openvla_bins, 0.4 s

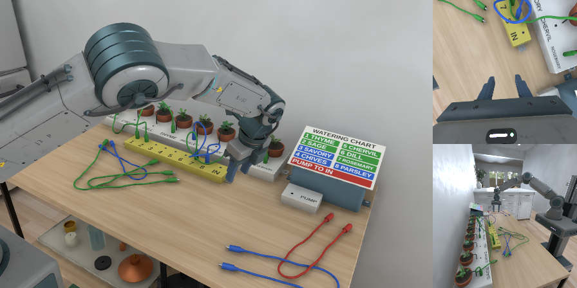R 55 74 898, -22 71 67, 73 -33 59, 45. Base. Camera 625, 4 -86 -51

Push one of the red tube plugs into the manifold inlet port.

191 152 112 159 204 194 104 128 128 128
